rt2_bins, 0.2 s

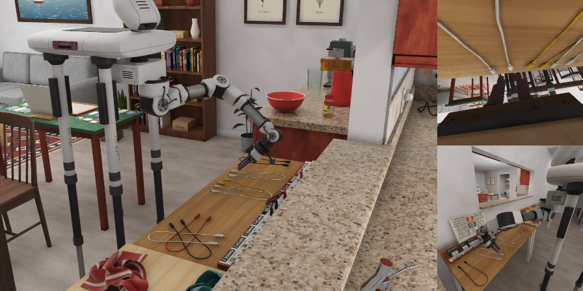R 529 258 775, -67 -23 -71, 32 -95 0, 24. Base. Camera 1321 -1523 1564, -43 84 -33, 89 45 -1

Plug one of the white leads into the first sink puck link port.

0 121 125 121 128 128 127 200 128 128 128
